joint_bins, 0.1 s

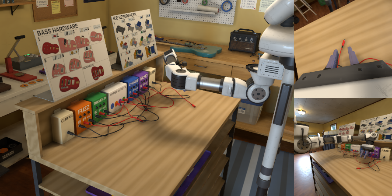R joints -18 90 86 80 59 116 122, 659 -195 951, -60 12 -79, 21 98 -1, 30. Torso joints 621. Base. Camera 59 1397 1600, 44 -81 -39, -87 -49 3

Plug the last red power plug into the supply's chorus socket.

138 149 153 132 116 117 158 71 127 128 128 128
